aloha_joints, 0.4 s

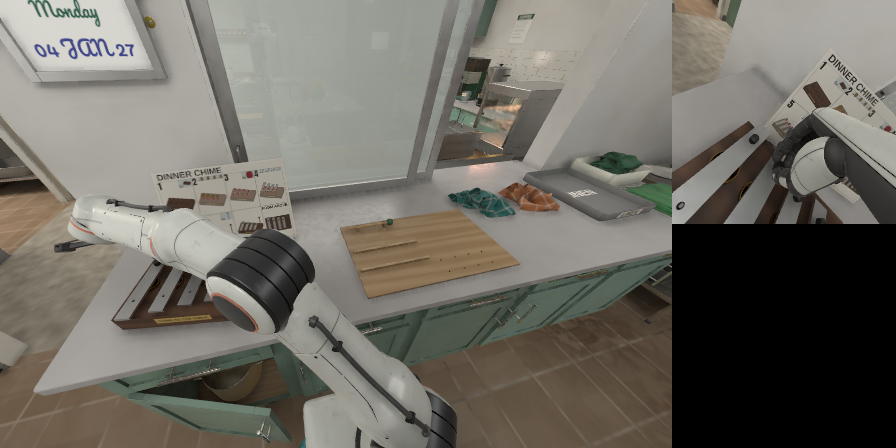R joints -52 36 66 -53 67 40, 597 530 1032, 2 -6 -100, 99 10 1, 6, tips 21 51 177, 34 79 178, 8 78 178, -14 61 79, -31 59 72. Torso joints 486. Base. Camera 25 140 1563, 75 -17 -64, -21 -98 0
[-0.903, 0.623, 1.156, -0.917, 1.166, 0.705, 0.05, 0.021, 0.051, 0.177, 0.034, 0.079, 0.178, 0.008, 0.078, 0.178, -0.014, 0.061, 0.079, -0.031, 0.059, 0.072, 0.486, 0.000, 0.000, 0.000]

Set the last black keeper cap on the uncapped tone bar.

[-0.907, 0.631, 1.150, -0.930, 1.177, 0.703, 0.00, 0.022, 0.064, 0.172, 0.032, 0.072, 0.175, 0.009, 0.073, 0.175, -0.014, 0.061, 0.079, -0.030, 0.059, 0.073, 0.486, 0.000, 0.000, 0.000]
